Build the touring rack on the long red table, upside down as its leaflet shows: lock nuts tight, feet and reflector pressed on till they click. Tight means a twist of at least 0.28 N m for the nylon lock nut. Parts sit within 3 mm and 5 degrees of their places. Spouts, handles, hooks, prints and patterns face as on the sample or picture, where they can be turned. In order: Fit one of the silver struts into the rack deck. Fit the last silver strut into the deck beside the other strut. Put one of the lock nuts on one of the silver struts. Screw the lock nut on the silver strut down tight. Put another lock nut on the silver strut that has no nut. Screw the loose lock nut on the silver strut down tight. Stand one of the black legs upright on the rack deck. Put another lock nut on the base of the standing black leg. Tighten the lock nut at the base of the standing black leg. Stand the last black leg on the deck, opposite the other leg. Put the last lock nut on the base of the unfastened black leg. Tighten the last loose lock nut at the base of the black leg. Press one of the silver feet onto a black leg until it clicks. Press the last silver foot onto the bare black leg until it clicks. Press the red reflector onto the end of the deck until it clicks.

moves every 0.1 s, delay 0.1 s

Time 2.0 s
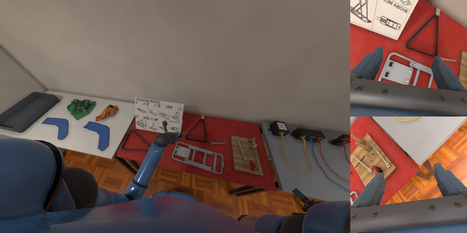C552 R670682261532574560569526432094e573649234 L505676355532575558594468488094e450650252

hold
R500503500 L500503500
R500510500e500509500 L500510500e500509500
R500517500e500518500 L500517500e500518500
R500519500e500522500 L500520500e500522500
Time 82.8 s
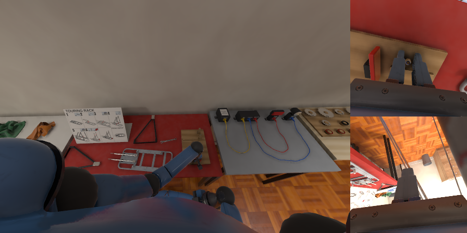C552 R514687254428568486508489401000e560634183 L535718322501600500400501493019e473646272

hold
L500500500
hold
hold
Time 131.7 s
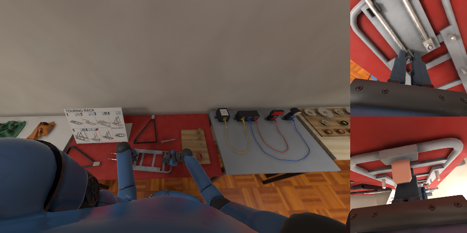C551 R479717322430571506491500400000e551649250 L427716322500600500575500566016e454650247

R500496500500500500500 L500494501
R500484500501499500500 L501487501
R502470504504498498500 L504479502502502501500
R507463507507495494500 L510472503506504502519
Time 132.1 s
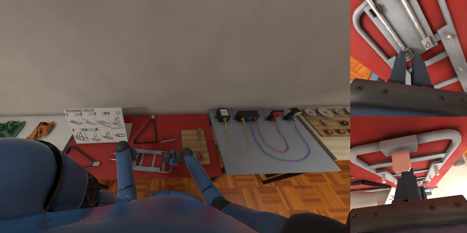C552 R480710322431572507493503400000e552650246 L428710321499600501576500565016e454650245

R515455513512493488500 L521465505514509504500
R522450518515493484500 L531461507521513505500
R526450519516495483500 L533461506522513504500
R527456517514497484500 L529464504519511503500
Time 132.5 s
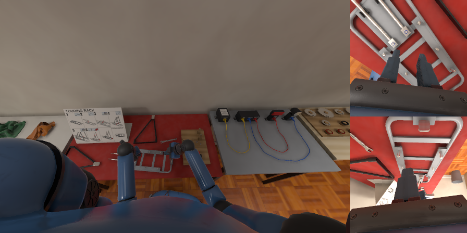C552 R487692328444581515504521402000e552650246 L437696324495597524584491553035e455648234

R521468512510499488500 L520473503514509502500
R513480507505500493500 L512484502508506501500
R506491503502500497500 L506493501504502500500
R502498502501500499500
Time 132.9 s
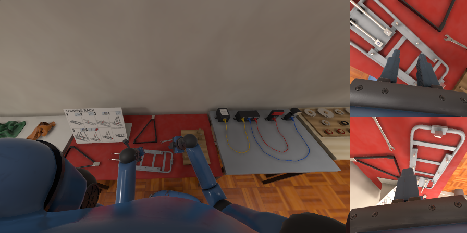C552 R495679333456586525509532406000e552650247 L445686325496591542590485541035e453644222

L500500500
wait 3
L500500499
hold
hold
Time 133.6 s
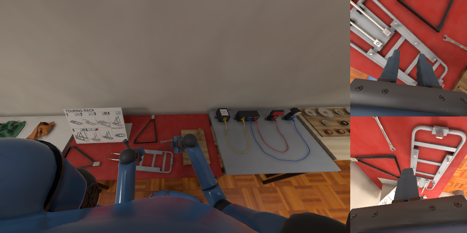C552 R495680333456586525509532406000e552650247 L445686325496591542590485541035e453644221

hold
R500502500 L500502500
R500507500e500508500 L500508500e500508500
R500515499e500517500 L500515500e500517500
R500522499e500522499 L500521500e500521500
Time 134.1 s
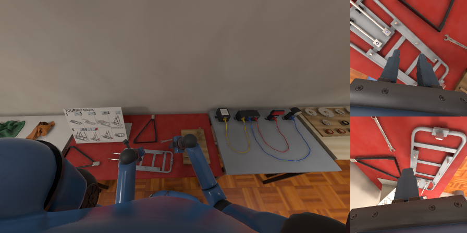C552 R495680333456586525509532406000e552648247 L445686325496591542590485541035e453643221

R500526500e500521499 L500526500e500521499
R500526500e500521499 L500526500e500520499
R501521500e500520500 L500521500e500520500
R500519500e500520500 L500519500e500520500
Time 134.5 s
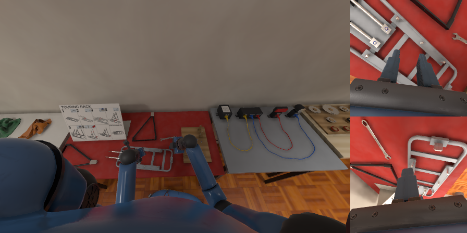C552 R495682333456586525509532406000e552649247 L445688325496591542590485541035e453643221

R500519500e500520500 L500519500e500520500
R500519500e500520500 L500519500e500520500
R500518500e500520500 L500518500e500520500
R500513500e499520502 L500513500e500521501
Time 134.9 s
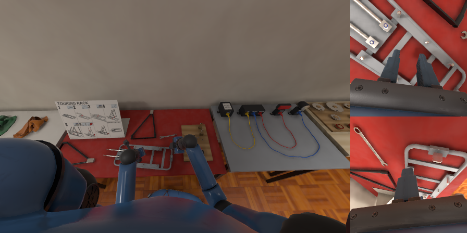C552 R495681333456586525509532406000e552650247 L445687325496591542590485541035e453644221

R500505500
hold
R500500500
hold
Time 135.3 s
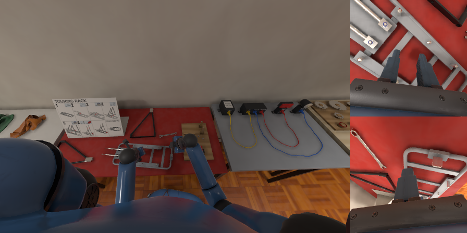C552 R495679333456586525509532406000e552650247 L445685325496591542590485541035e453644221

L500501499
L500501500
L498501505499496499500
L496501512498491497500
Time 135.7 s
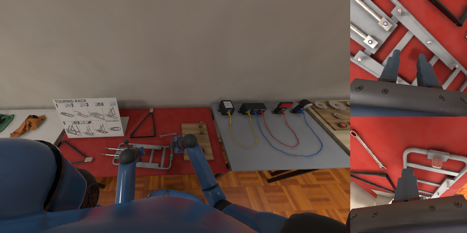C552 R495680333456586525509532406000e552650247 L445686325496591542589484542035e453644221

L493500523497483494500
L490499533495475493500
L489498539494470492500
L488498542494467492500
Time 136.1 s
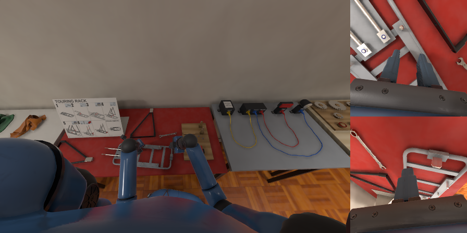C552 R495680333456586525509532406000e552650247 L441686339493594533567480572035e452650242

L487498541493465493500
L488498540493465494500
L489498539493465495500
L489498537493465496500
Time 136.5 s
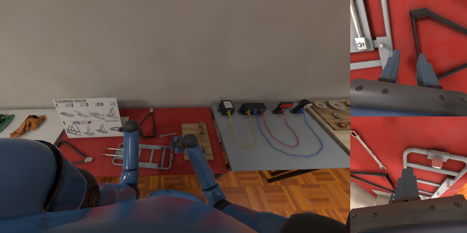C552 R495680333456586525509532406000e552650247 L436685354488597520525484595035e450650263

L489498535493465498500
L490498533493464499500
L490498531492464501500
L490499528492465503500
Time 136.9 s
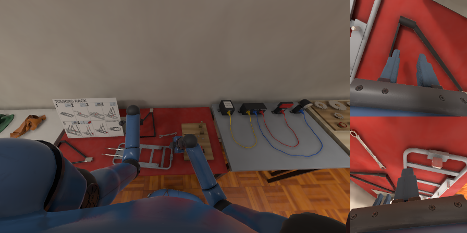C552 R495680333456586525509532406000e552650247 L431684371485599498465497594035e447641294

L491500523492466504500
L491501519491466506500
L492500513491469507500
L494499508492473508500
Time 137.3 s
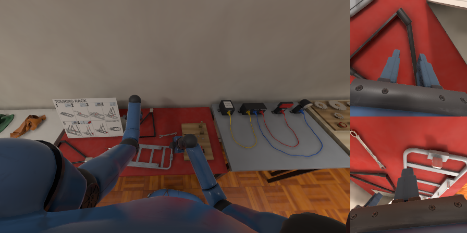C552 R495680333456586525509532406000e552650247 L428685380483596479428502569035e446631310

L496499504494480506500
L498498501497488504500
L498499500499494502500
hold
